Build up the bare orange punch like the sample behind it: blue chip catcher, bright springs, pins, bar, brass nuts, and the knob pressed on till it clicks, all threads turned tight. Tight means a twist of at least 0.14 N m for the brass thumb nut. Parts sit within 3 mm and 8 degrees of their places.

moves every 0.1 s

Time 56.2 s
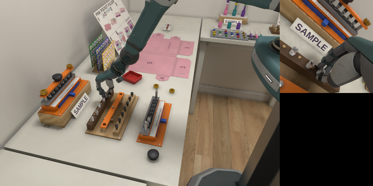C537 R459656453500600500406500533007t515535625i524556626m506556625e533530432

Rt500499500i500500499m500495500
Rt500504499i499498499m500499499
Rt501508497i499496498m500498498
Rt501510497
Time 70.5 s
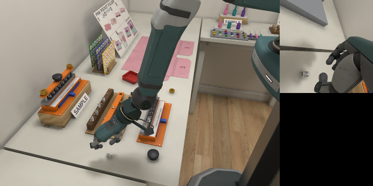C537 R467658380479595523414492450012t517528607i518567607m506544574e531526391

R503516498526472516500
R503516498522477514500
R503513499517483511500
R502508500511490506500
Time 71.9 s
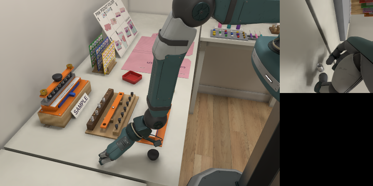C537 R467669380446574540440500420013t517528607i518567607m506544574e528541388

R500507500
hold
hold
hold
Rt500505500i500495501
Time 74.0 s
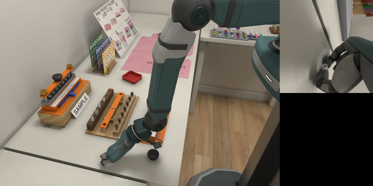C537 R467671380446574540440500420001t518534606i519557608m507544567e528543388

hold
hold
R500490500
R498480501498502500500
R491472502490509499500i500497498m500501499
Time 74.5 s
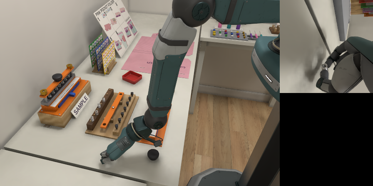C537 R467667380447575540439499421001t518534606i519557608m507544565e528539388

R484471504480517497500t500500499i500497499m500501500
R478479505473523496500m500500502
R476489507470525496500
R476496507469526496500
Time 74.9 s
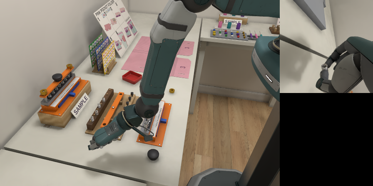C537 R460659381461589524418479446002t518533606i518557608m507544566e529533392

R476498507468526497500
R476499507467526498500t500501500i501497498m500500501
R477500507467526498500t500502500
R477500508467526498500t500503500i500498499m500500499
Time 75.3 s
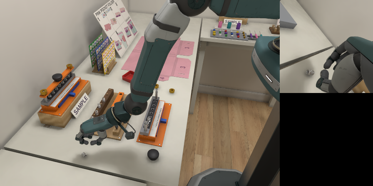C537 R450659383469595494405468494000t518534606i519554607m507544567e527537396

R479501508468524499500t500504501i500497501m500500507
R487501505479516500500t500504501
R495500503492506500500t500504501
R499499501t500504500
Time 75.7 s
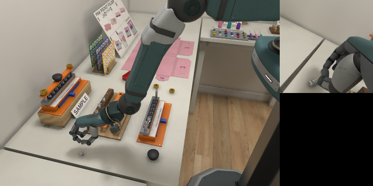C537 R444659384466590472407473525000t518538607i519552608m507544574e527541398

Rt500505500
R500500500t500500499
R499501499506496499500t500498499i500501499
R499503498514490498500t500493500i499507500
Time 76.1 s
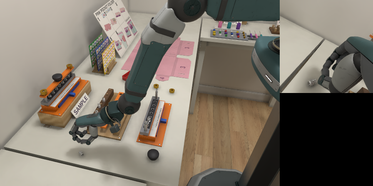C537 R444659384467591475407472522000t518539607i519552608m507544574e527541398

R499504497519486497500t500490501i499512500
R498504497520484497500t499490500i498512500
R498505497520484496500t500493500i499508500
R499505496520483496500
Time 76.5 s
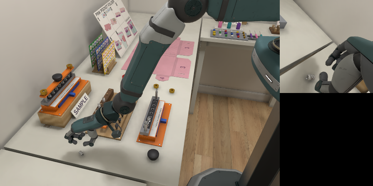C537 R443661384474597495404474494011t517529607i518565608m507544574e527541396

R499505496520483497500t500499500
R499505496519483497500
R500506497519482497500
R500506497519482497500
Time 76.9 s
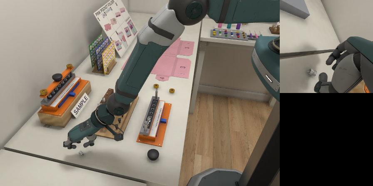C537 R443663383477596516408485463012t517528607i517566608m507544574e527542394

R500508497518482497500
R500510497517482498500
R500512498512487498500
R500513499506494499500
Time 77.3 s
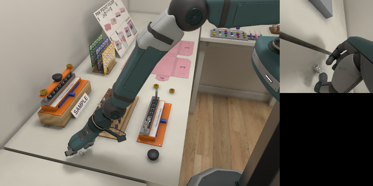C537 R443667383475591533420499440012t517528607i517566608m507544574e527546393

R500512499
R500510499
R500506500
R500502500500500500500
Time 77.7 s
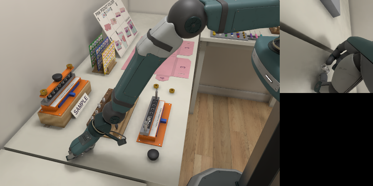C537 R443671383474591534421500439012t517528607i517566608m507544574e527550393

hold
hold
Rt500505500i500495500
hold
Ri500495500
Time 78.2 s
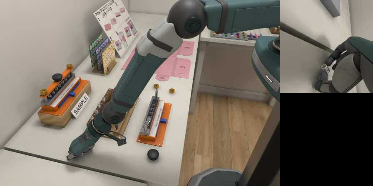C537 R443671383474591534421500439006t517532607i518562608m507544574e527550393

Ri500495500
Rt500501500i500495500
Rt500502500i500495500
Rt500503500i500495500
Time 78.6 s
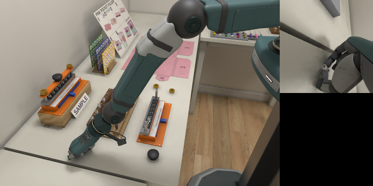C537 R443671383474591534421500439002t517533607i518558608m507544574e527550393

Rt500500499i500499499
R501502501t501502498i501497498m500500497
hold
R500501500t501504498i501496498m500500497
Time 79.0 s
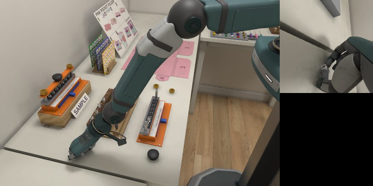C537 R443671383474591534421500439002t518534606i519557608m507544572e527550393

Rm500500497
Rt500503499i500496499m500500497
Rm500500497
hold
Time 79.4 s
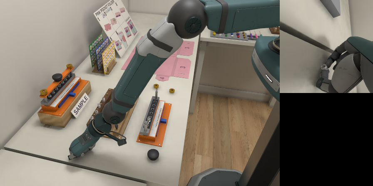C537 R443671382474591533421500439002t518534606i518557608m507544568e527550393

Rm500500497
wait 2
R499497501498502499500m500500498
R498494501496505498500
R496494502493509496500t500502499
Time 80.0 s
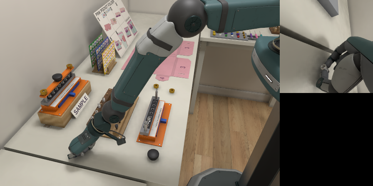C537 R443670383477592532419500442002t518534606i518557608m507544565e527549393

R496496503490513494500t500501499i501498498m500500501
R496497503488516493500m500500502
R496498503488516494500m500500503
R496499503489516495500
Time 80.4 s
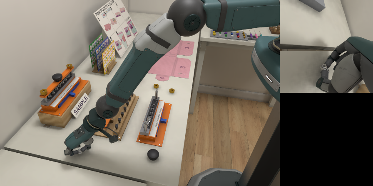C537 R441669383491597520408500460002t518534606i519557608m507544566e527549394

R496500503489516496500
R496500503489516497500
R497500502488516498500
R497501502488517499500
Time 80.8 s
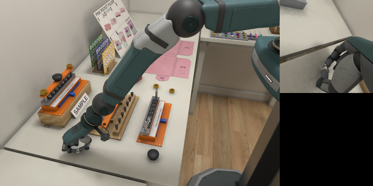C537 R440669384499600505402499483002t518534606i519557608m507544567e526550396

R497501503488517499500
R497500503489516499500
R497500503489516500500
R497500503488516501500
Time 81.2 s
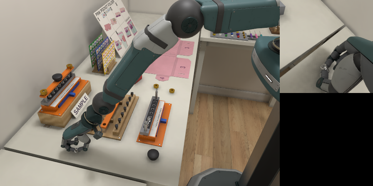C537 R439670384499599488400500507002t518534606i519557608m507544567e526551397

R497500503488516502500
R497500502488516503500
R498501502487515504500
R498501502487515504500
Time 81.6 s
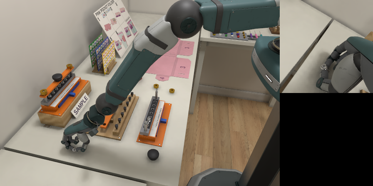C537 R437670384490595471405499530002t518534606i519557608m507544567e526552398

R497501503487515505500
R497501503487514506500
R497501503487513507500
R497501502487513508500
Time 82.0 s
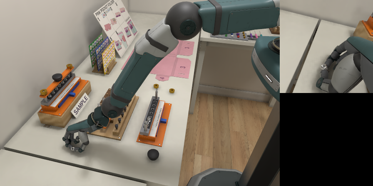C537 R436670385476587457413500549002t518534606i519557608m507544567e526554399

R497501502486512509500
R497501502486511510500
R498502502486510510500
R499503501486509511500
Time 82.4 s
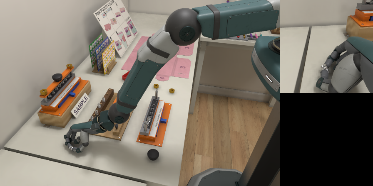C537 R434669385457573446422500563002t518534606i519557608m507544567e526559400

R500504501487508511500
R500502501492505508500
hold
hold
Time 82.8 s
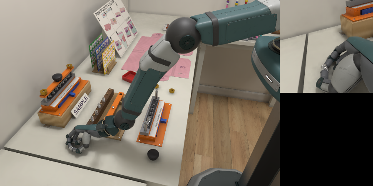C537 R433670385445560442427500568002t518534606i519557608m507544567e527564400

hold
R501502499497501502500
R501503499495502504500
R501502499496502504500
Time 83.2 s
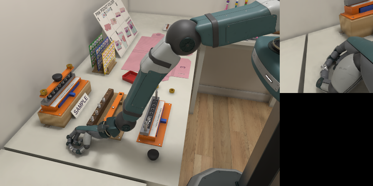C537 R433670384443557441428500569002t518534606i519557608m507544567e527566400

R500501500498501502500
hold
hold
R500500500t500501500
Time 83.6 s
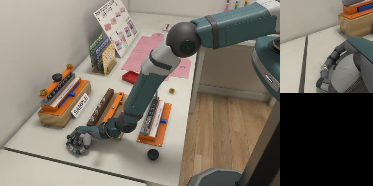C537 R433670384441555440429500570002t518534606i519557608m507544567e528567400

Ri500499500
Rt500499500i500501500
Rt500497500i500503500
Rt500495500i500505500
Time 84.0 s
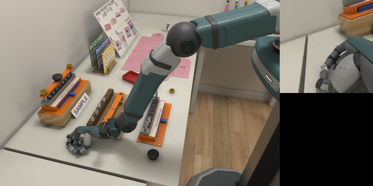C537 R433670385441555440429500570005t518532606i519559608m507544567e528567400

Rt499490501i498511500m500500502
Rt499494501i498509500m499499506
Rt499497500m499500507
Rm499499506
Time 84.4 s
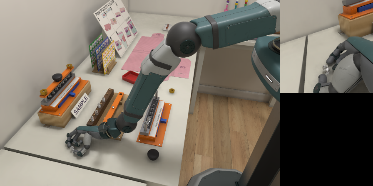C537 R433670385441555440429500570016t517525607i517569608m506543573e528567400

Rm500501505
R500499501
R504494504m500501500
R507488507501501499500m500500498
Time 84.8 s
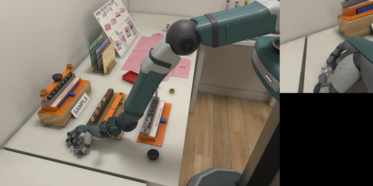C537 R434669386441555441429500570017t517525607i517569608m506544576e527566400

R508481508504500497500i500499500
R506475506507498494500
R503474503510495491500
R501477501510494489500
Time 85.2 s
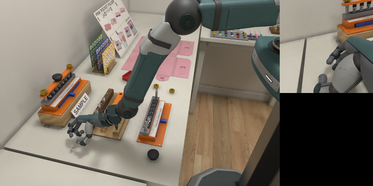C537 R437660388449566445426499567016t517525607i517568608m506544575e526551401

R500486500507496492500
R500494500
hold
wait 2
Rt501498504i500504506m500500504
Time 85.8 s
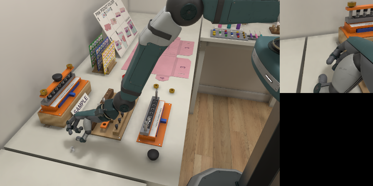C537 R437657388454571446424500565016t517525607i517568608m506544575e526545401

Rt501489513i498515514m499502519
Rt500475517i503528516m499523541
Rt500469513i505530510m500555545
Rt500474504i507520502m501554530
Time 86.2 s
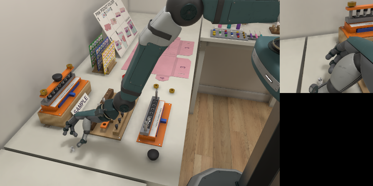C537 R437657388454571446424500565063t518503624i519597625m505564616e526545401

Rt498486499i505506500m501540509
Rt498494499i503503500m501518500
Rt498498499
hold
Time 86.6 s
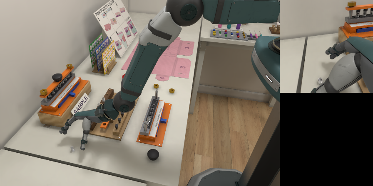C537 R437657388454571446424500565096t516489623i524605625m506605626e526545401

R500500500501499500500t499510501i500495501m500494500
R499499499506496497500t499517502i500488501m500489500
R497498498511492494500t500516501i500490500m500489500
R496498497513489493500t500512500m500489500
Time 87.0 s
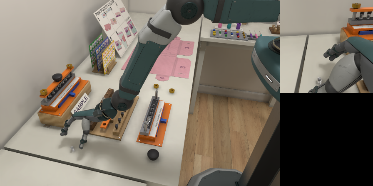C537 R437657388460577450421499561077t515502625i524593627m506596625e526543401

R496498497514488493500t500511500i500494499m500488500
R496499497514488494500t500513500i500490500m500488500
R496499497513488494500t500513500i500489500m500488500
R497500497513488494500t500510500i500489500m500488500
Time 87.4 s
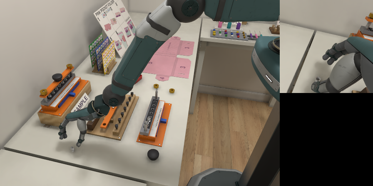C537 R435658387476589461411496545051t515517625i524583626m506582626e526542400

R497499497513487495500t500502500i500489500m500489500
R497500498513487495500t500502500i500495500m500494500
R498501498512487495500t500502500i500494500m500497500
R498502497512486496500t500503499i500498499m500498499
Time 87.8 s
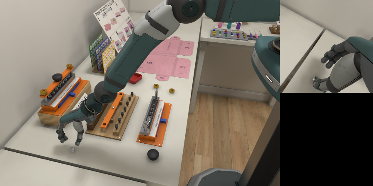C537 R435658387489596475404496527037t515521625i524574626m506572626e526542399

R498502497512486496500t500502500i500497500m500499500
R498502498512486496500t500503499i500498499m500498499
R498502498511485497500t500499500i500501500m501500500
R499502497511485498500t500499500i500499500
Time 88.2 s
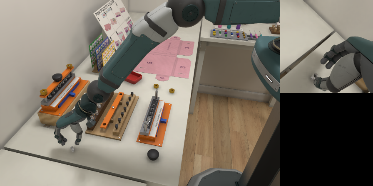C537 R434659386498600490400498505032t515524624i524571625m506570625e526545398

R500502497510486498500m500501500
R500502498507491499500i500499500
hold
hold
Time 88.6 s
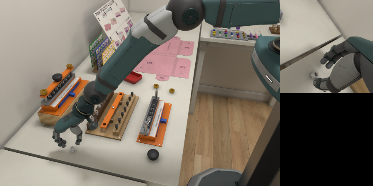C537 R434660386500600500400500491033t515523624i524571625m506571625e526546398

hold
R501506500t500504500i500496500m500496500
R502512500500500500500
R502515500t500504500i500496500m500496500
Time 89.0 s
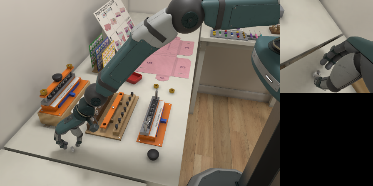C537 R435663386500600500400500491027t515526624i524567625m506568625e526548398

R501514500t500504500i500496500m500496500
R500509500t500504500i500496500m500496500
Ri500496500m500496500
Rt500504500i500496500m500496500
